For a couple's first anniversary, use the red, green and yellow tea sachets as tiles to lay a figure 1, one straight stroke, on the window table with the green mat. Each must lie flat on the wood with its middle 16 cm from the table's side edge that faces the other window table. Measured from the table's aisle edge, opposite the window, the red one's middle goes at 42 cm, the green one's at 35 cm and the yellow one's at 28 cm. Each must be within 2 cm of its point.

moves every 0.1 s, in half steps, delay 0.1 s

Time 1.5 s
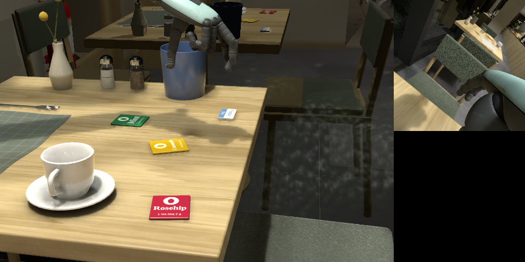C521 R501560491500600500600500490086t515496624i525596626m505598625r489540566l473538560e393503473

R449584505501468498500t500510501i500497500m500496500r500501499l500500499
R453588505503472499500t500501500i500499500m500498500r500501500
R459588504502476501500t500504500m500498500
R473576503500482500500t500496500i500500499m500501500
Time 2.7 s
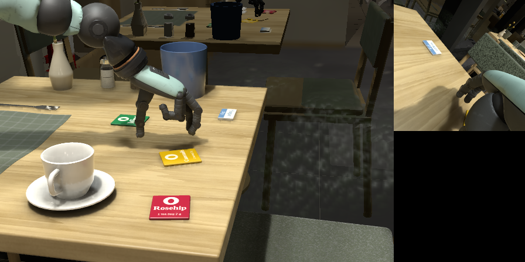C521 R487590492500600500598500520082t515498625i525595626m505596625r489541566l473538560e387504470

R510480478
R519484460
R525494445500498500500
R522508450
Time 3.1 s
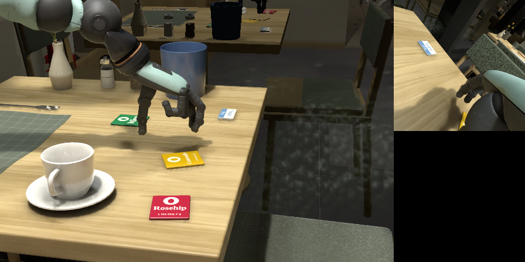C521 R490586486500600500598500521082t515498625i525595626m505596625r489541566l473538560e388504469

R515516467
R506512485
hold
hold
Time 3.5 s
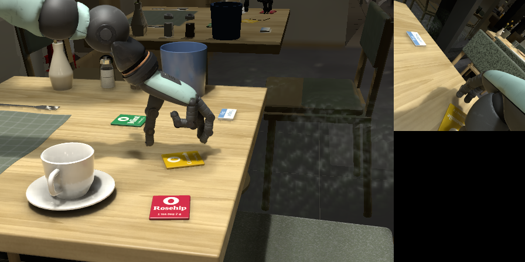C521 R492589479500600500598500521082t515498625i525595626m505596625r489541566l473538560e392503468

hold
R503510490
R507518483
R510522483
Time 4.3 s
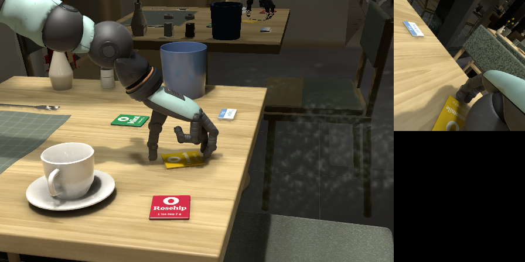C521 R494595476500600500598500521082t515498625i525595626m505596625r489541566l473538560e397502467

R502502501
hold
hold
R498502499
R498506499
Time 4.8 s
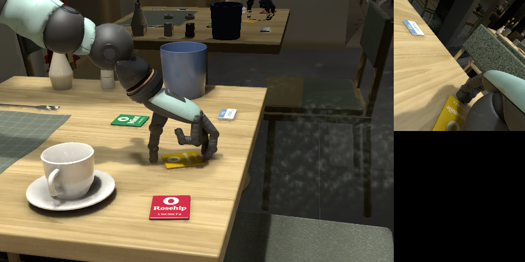C521 R494595476500600500598500521082t515498625i525595626m505596625r489541566l473538560e397502467

hold
hold
Rt500503500i500499500m500498500l500500499
Rt500508501i500497500m500495500r500500498l500500498
Rt500511501i500495500m500493500r500500497l500500497
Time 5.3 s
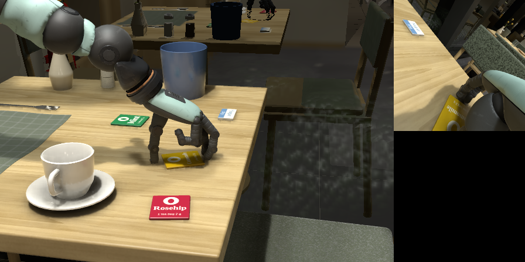C521 R494596476501600500598500522079t515500625i525594626m505594625r489541566l473538559e397502467

Rt500508500r500500497
R500502500t500505500r500500497l500500498
Rr500500497l500500498
Ri500498500m500498500r500500497l500500498
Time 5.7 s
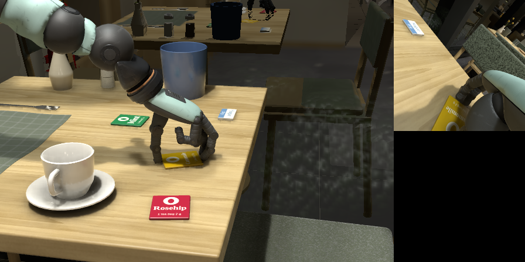C521 R494595476500600500598500521069t515505625i524590626m505589625r489541561l473538556e398502467

R497502501t500499500i500500499m500499501r500501498l500501498
Rr500500501l500501500
Rl500500501
Ri500500501m500499500r500500502l500500502
hold
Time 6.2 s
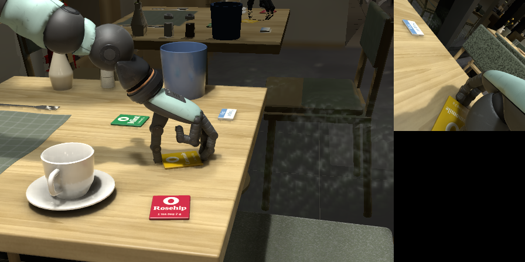C521 R494595476500600500598500521070t515504625i524590625m505588625r489541562l473538556e397502467

Rr500500501l500500501
Ri500499500
hold
hold
R500500500
hold
Rr500500501
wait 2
R500490500i500501500m500501500
R498476499t500498499i500503500m500503500r500499501l500499502
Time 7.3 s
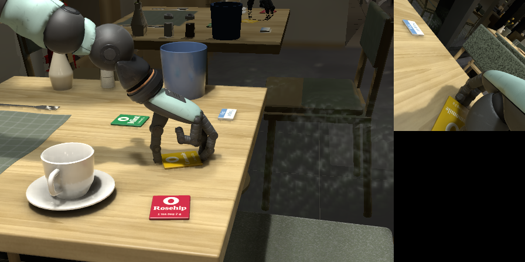C521 R494595476500600500598500521069t515504625i524589626m505588625r489541563l473538557e397502467

R497468501t500495499i501505500m500506500r500499502l500499503
R498470503t500494500i500505500m500507500r500500503
R498494503t500496500r500500502
R499518502m500502500
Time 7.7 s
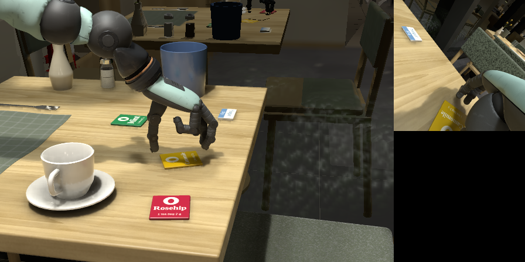C521 R494590476500600500598500521079t515500624i525594626m505593625r489540565l473537559e393503467

R500518500
hold
hold
hold
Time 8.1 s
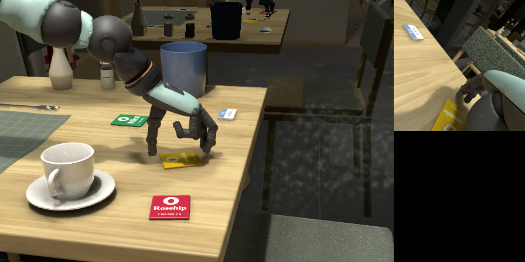C521 R493592477500600500598500521082t515498624i525595626m505595625r489540566l473537559e395503467

R503508499t500501500m500498500
R503516499t500505500i500496500m500495500
R502516501t500508500i499493500m500492500
R500512500t500510500i499490500m500490500
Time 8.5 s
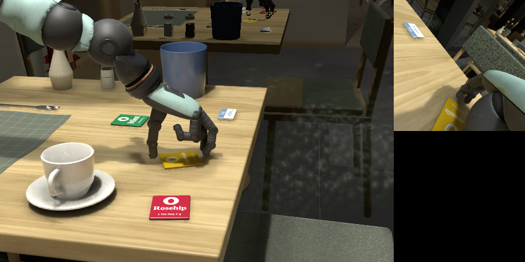C521 R494594476500600500598500521075t515502625i525592626m505592625r489540566l473537559e397502467

R500506500t500504500i499492500m500495500
R500502500t500499500i500497500m500499500
Rt500502500i500502500r500500499l500500499
Rr500500498
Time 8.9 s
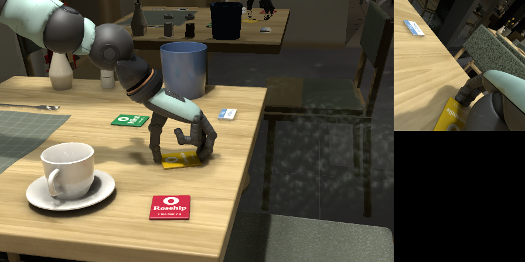C521 R494595476500600500598500521066t515506624i524588626m505587625r489540565l473537559e397502467

Rl500501498
Rm500499500r500500498
Ri500499500
hold
R500502500500502500500
R495502501500506500500
R489502503500510500500
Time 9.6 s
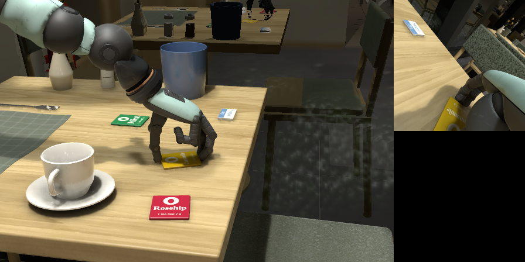C521 R494595477500600500598500520066t515506624i524587626m505587625r489540563l473538557e396502467

R484502504502518501500
R481502505502524501500
R475502507500528500500
R474502506500532500500t501502500
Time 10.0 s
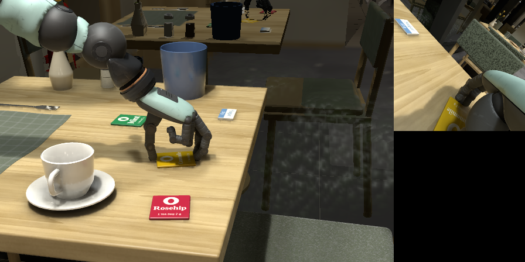C521 R491595477500600501600500508066t515506624i524587626m505587625r489540563l473538557e392503468

R475502507500530500500
R478502506500528500500
R481502505499522502500
R486502504499514502500
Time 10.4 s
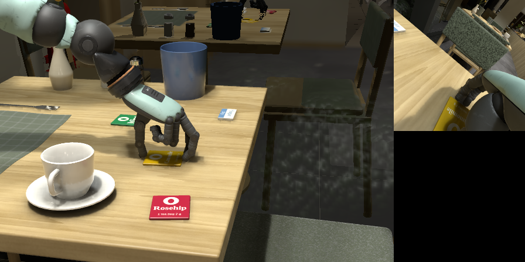C521 R485595479501600501599500484066t515506624i524588626m505587625r489540563l473538557e387504470

R495502501500508500500
hold
hold
R498484499t500501500
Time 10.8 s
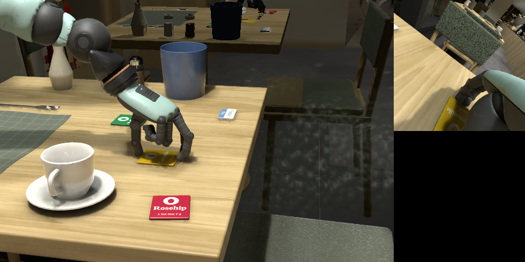C521 R484595479501600501598500479066t515506624i524588626m505587625r489540563l473538557e386504470

R500466493m500499500
R506462466499496502500t500497500i500502500m500503500r500500501l500500501
R513466434500492500500t500496500i500504500m500504500r500500502
R517480408500488500500i500503500l500499502
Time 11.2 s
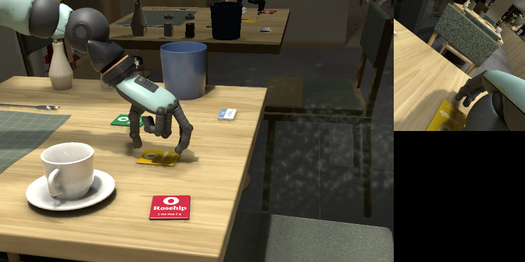C521 R485589474500600500598500481067t515506624i524588626m505588625r489540564l473538558e382504469

R515494398500488500500
R517500394500488500500m500501500r500500501
R517502394500486500500
R517500394500486500500
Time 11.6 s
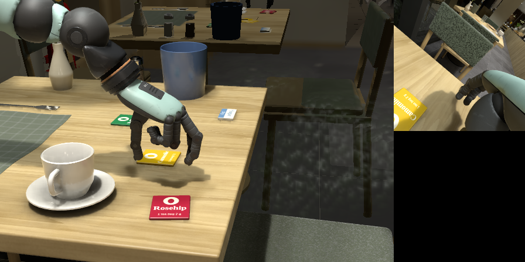C521 R488588452500600500600500491072t515503624i524590626m505590625r489540566l473537559e388504465

R516502401500488500500
R511518430
R506530462500496500500
R502524489
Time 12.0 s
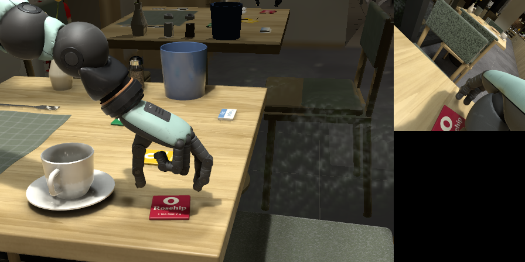C521 R491590434500600500600500498072t515503624i524590626m505590625r489540566l473537559e397501457

hold
hold
R500500500
Rt500502500m500498500
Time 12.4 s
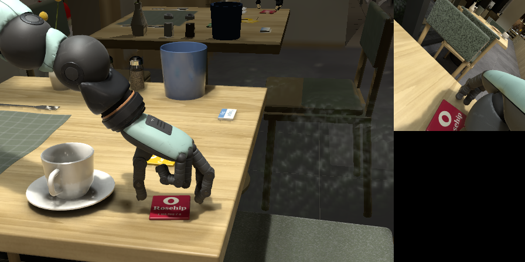C521 R491592433500600500600500499072t515503624i524590626m505590625r489540566l473537559e398501457

R500508500t500506500i500497500m500495500
R499516502t500509500i499493500m500492500
R499518502t500510500i499490500m500490500
R500512500t500504500i499491500m500495500
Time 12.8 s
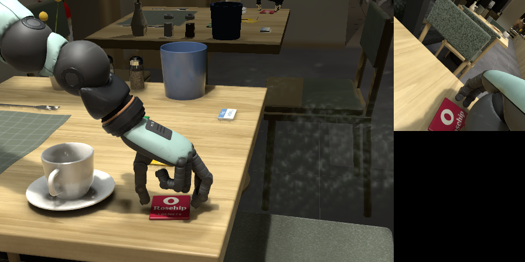C521 R491595433500600500600500499056t515512624i524583626m505582625r489540566l473537559e400501456

R500506500t500503500i500497500m500496500
R497504501t500501500i500501500m500499500
Rr500500499l500500499
Rr500500498l500501498
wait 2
R505504515
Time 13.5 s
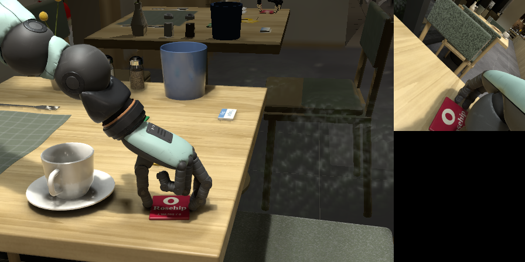C521 R491595433500600500600500499055t515511624i524582626m505581625r489540564l473538558e400500456

R515504534
R527504557500502500500
R534504573
R539502585500502500500
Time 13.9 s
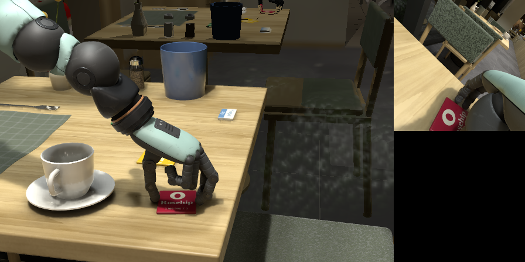C521 R496595441500600500600500498055t515511624i524582626m505581625r489540564l473538558e403500459

R538502589500504500500
R539502592500506500500
R535502592500506500500
R529502593500504500500
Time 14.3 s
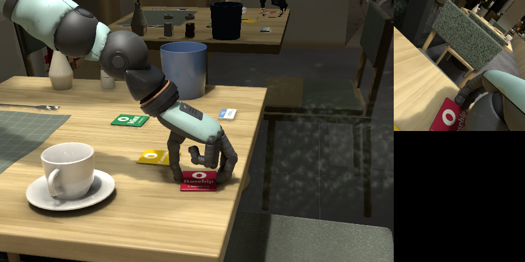C521 R505595460500600500600500495055t515511624i524582626m505581625r489540564l473538558e410498466

R521502595500504500500
R512502595500504500500
R503502594
R490502589500502500500
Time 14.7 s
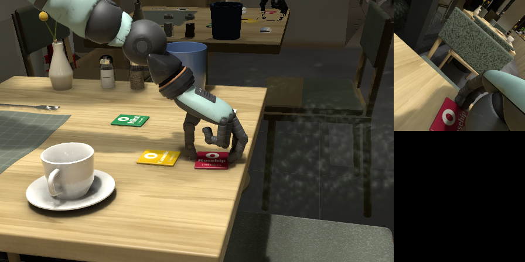C521 R509595478500600500600500492055t515511624i524582626m505581625r489540564l473538558e414496472

R478502586500504500500
R462502585502506501500
R453502581502508501500
R446502573500512500500t502502500r500501499l500500499
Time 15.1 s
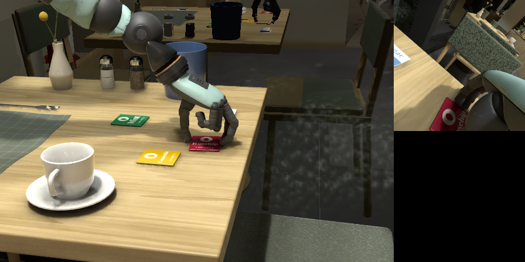C521 R504595500500600500599500488055t515511624i524582626m505581625r489540564l473538558e411497482

R446502566500512500500
R455502550500510500500
R468502532500508500500
R482502515
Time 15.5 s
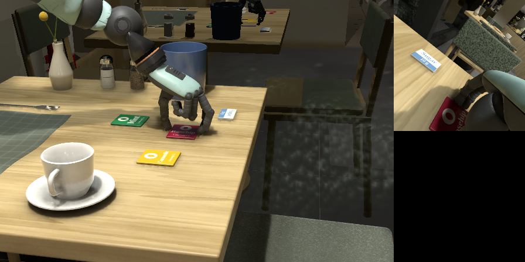C521 R494595512500600500598500480055t516512624i524583626m505581625r489541563l473538557e405498487

hold
hold
Rt499501500m500499500
R498500499
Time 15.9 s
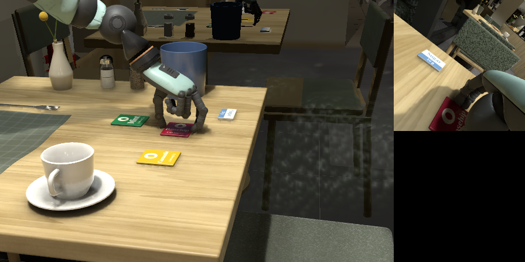C521 R492595514500600500598500479055t516512624i524583626m505581625r489541563l473538557e405498488

R498486499m500499500
R495472501t501500500i500501500m500501500
R477462512500502500500t500497500i500503500m500504500r500500501l500500501
R453464526t500494500i501506500m500507500r500499502l500500502
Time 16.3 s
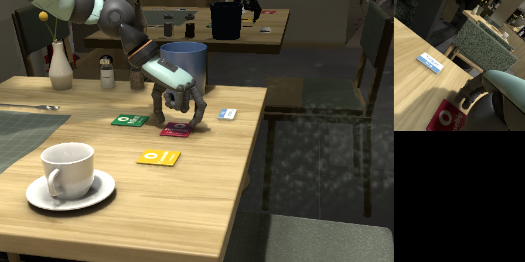C521 R490590515500600500598500479056t516512624i524584626m505582625r489541563l473538557e400500485

R430480538500502500500t499491500i501509500m500509500l500499502
R418494542500504500500t499489500i501510500m500510500r500500502
R414502545500504500500m500508500r500500501l500500501
R423506541500504500500
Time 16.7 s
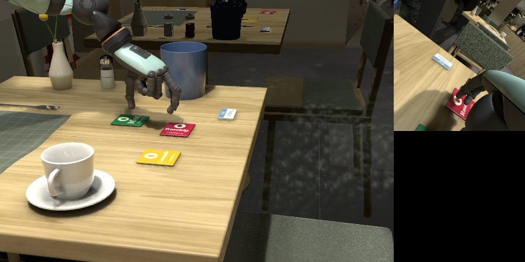C521 R473587524500600500597500477079t515500624i525595626m505594625r489540566l473538559e390502484

R446520529
R472530516
R490522506
R497508501
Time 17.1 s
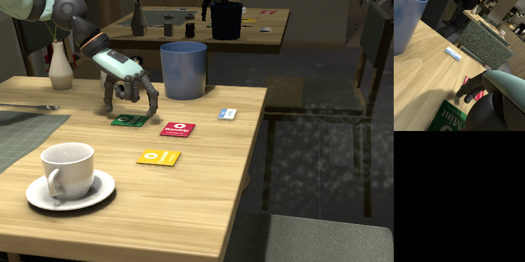C521 R465592528500600500597500475082t515498624i525595626m505595625r489540566l473538559e388502486

hold
hold
R500508500t500502500m500498500
R499516502t500506500i500497500m500495500
R501516503t500509500i499493500m500492500
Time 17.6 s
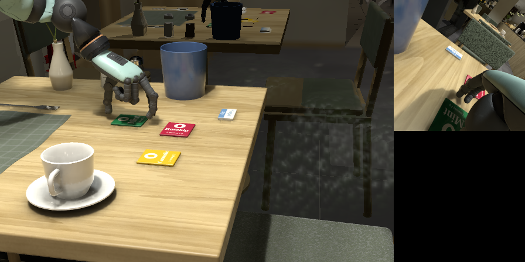C521 R465593528500600500597500475080t515500624i525595626m505594625r489540566l473538559e389502486

R502512501t500510500i499491499m500490500
Rt500505500i499491499m500495500
R500502500t500499500i500497500m500500499
Rt500502500i500501500m500499500
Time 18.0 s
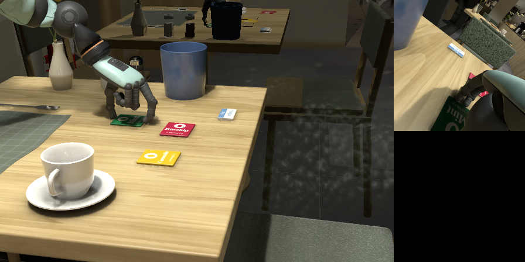C521 R465595528500600500597500475065t515506624i524586625m505587625r489540566l473538559e390501487

Rr500500499l500500499
Rr500500498l500500498
hold
Ri500499500
Rr500500499
R499502497
R497502485
R495502465
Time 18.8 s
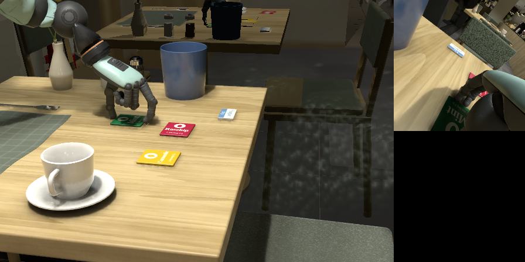C521 R465595528500600500597500476065t515507624i524587625m505587625r489540563l473538557e389502486

R495502441500502500500
R496502428
R498502427
R501502434
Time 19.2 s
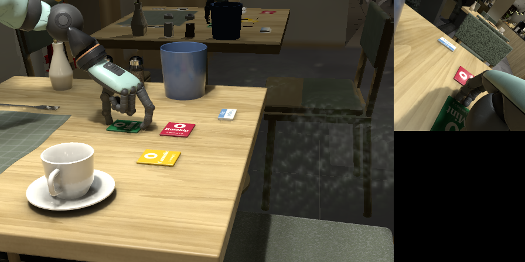C521 R464595515500600500597500475065t515507624i524587625m505587625r489540563l473538557e383504476

R508502447
R512502456
R516502465
R517502471
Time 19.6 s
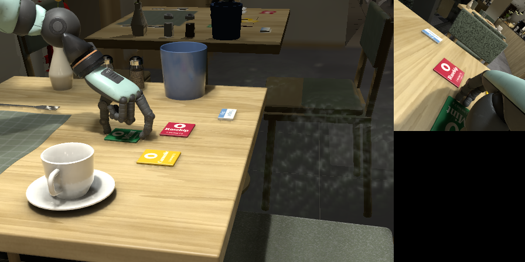C521 R466595505500600501597500475065t515507624i524587625m505587625r489540563l473538557e380504472

R522502478
R525502480
R533502482
R538502483500498500500
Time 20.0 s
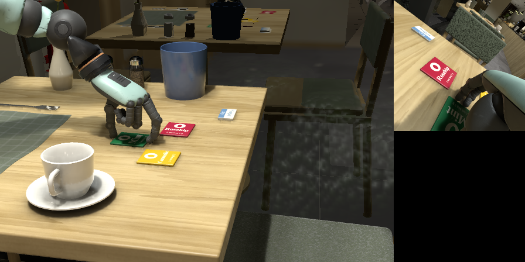C521 R471595500500600500597500475065t515506624i524587625m505586625r489540563l473538557e382504472

R540502486
R541502489500496500500
R544502491500496500500
R544502491500496500500
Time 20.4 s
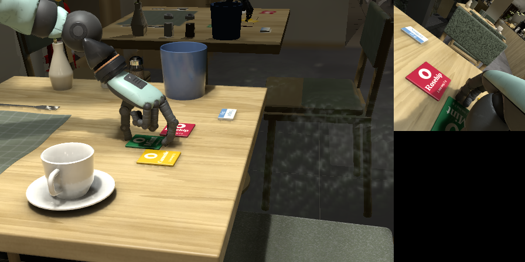C521 R480595497500600500597500477065t515506624i524587625m505585625r489540563l473538557e388503475

R541502494500496500500
R535502495
R522502499
R507502500
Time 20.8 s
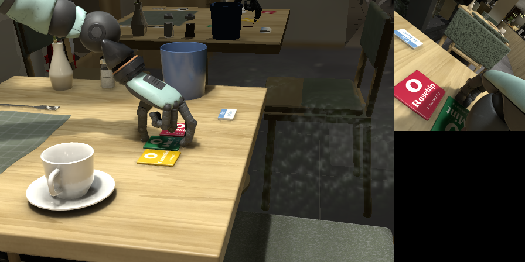C521 R487595496500600500598500479065t515506624i524587625m505585625r489540563l473538557e393502476

hold
hold
R500484500t500502500
R498462499t500501500
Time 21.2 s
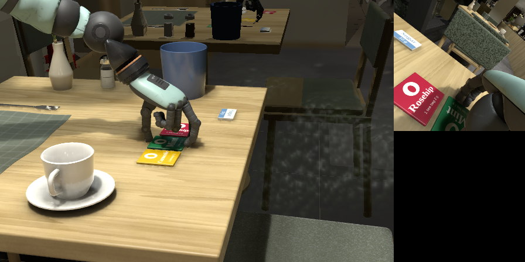C521 R488595496500600500598500479065t515507624i524587625m505586625r489540563l473538557e393502476

R486438496t500498500i500501500m500502500r500500501
R471422495t500494500i500504500m500505500r500500502l500500501
R451420488t500491500i501508500m500509500l500500502
R444424486t500490500i501510500m500510500
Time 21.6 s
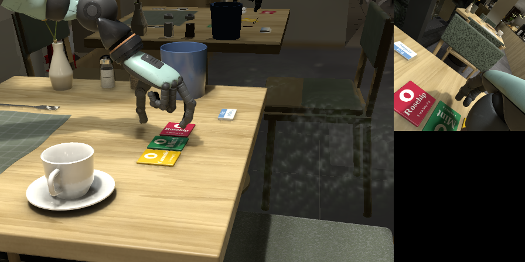C521 R483581494500600500598500479070t515504624i524589625m505589625r489540565l473538558e382504471

R448440486t500490500i501508501m500511500r500500501
R464456491t500490499i501510500m500511500
R481476496t501493499i501507499m500508500
hold
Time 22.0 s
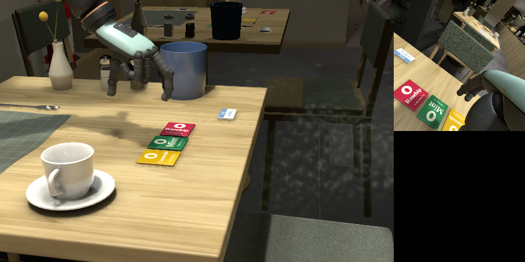C521 R474569492500600501598500479096t515490624i526603625m505603626r489540566l473538559e373504466

hold
Rt500499500
R500500500
hold
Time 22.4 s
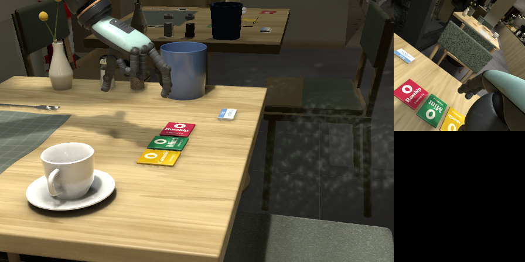C521 R473569492500600500598500479096t515488623i526605625m505606626r489540566l473538559e373504466

hold
hold
hold
hold
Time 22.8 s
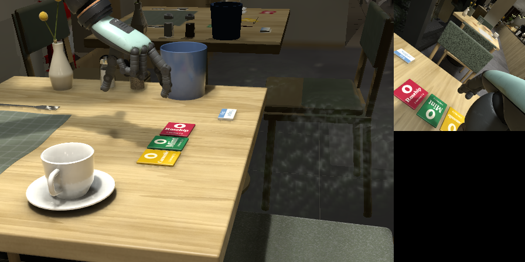C521 R473568492500600500598500479096t515488623i526605625m505606626r489540566l473538559e373504466

hold
hold
hold
hold
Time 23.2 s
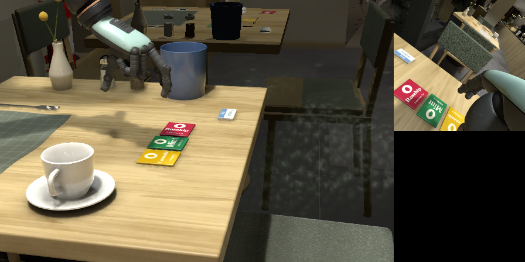C521 R473568492500600500598500479096t515488623i526605625m505606626r489540566l473538559e373504466

done
